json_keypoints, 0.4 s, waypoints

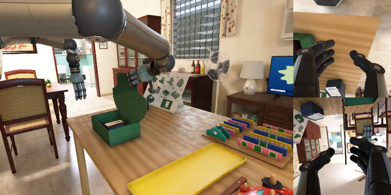R 639 -88 290, 0 93 -38, -100 0 1, 34, tips 0 -26 145, 23 25 147, 0 25 147, -23 25 146. L 446 287 169, 1 -9 -100, 1 100 -9, 34, tips 0 26 145, 23 -25 147, 0 -25 147, -23 -25 147. Base. Camera 214 -800 411, 54 80 -25, 82 -57 -4
{"right": {"points": [639.7, -199.4, 335.8, 666.4, -88.3, 290.3, 612.5, -88.3, 290.6], "thumb": [0.0, -26.3, 144.9], "index": [23.0, 24.9, 146.8], "middle": [0.0, 25.4, 146.6], "ring": [-23.0, 25.3, 146.4]}, "left": {"points": [445.0, 297.8, 288.8, 446.2, 313.5, 166.8, 445.8, 260.1, 171.7], "thumb": [0.0, 26.5, 145.1], "index": [23.0, -24.6, 146.7], "middle": [0.0, -24.9, 146.8], "ring": [-23.0, -25.0, 146.8]}, "base": [0.0, 0.0, 0.000]}

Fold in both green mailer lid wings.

{"right": {"points": [636.5, -200.2, 334.2, 663.2, -88.9, 290.3, 612.5, -88.8, 288.8], "thumb": [0.0, -23.3, 144.9], "index": [23.0, 20.9, 146.9], "middle": [0.0, 22.4, 146.6], "ring": [-23.0, 22.3, 146.4]}, "left": {"points": [445.0, 297.5, 288.8, 446.0, 313.0, 166.9, 445.6, 259.9, 171.8], "thumb": [0.0, 26.1, 145.1], "index": [23.0, -24.7, 146.6], "middle": [0.0, -24.1, 146.7], "ring": [-23.0, -24.2, 146.7]}, "base": [0.0, -0.1, 0.000]}
